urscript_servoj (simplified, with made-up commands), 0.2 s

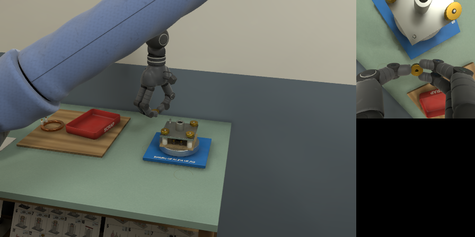R joints -4 123 -8 116 -64 25 -5, 531 -647 96, -1 0 -100, -57 82 1, 14, tips 0 -20 158, 15 16 160, -15 17 160. Torso joints 495. Base. Camera -600 -508 620, 89 -17 -43, -17 -98 4
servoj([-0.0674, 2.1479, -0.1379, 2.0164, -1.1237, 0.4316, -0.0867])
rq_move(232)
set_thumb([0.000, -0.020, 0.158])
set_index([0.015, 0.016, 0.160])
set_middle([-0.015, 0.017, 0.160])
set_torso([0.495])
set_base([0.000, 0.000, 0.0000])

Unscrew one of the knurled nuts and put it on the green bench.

servoj([-0.1988, 2.1267, -0.0390, 2.0096, -1.0906, 0.3921, -0.0469])
rq_move(255)
set_thumb([0.000, -0.012, 0.154])
set_index([0.015, 0.011, 0.157])
set_middle([-0.015, 0.011, 0.157])
set_base([0.000, 0.000, 0.0001])
